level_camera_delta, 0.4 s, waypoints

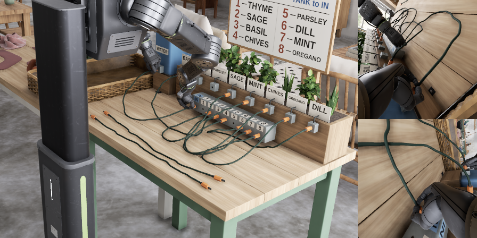R 79 798 1964, 49 86 11, -62 26 74, 0, tips 15 32 90, 16 46 91, 5 38 53, -9 36 47, -18 35 42. L -94 720 2200, 8 92 39, -62 -26 74, 0, tips 15 -32 90, 16 -46 91, 5 -38 52, -9 -37 46, -18 -35 42. Base. Camera 826, 2 39 92, 100 -4 0

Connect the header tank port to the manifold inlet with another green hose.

R511500508500500500500t503521485i505480485m500500500r500501500l501499501 L510500509500500500500t504478485i505520484m500500500r500501501l501501501 B501500500
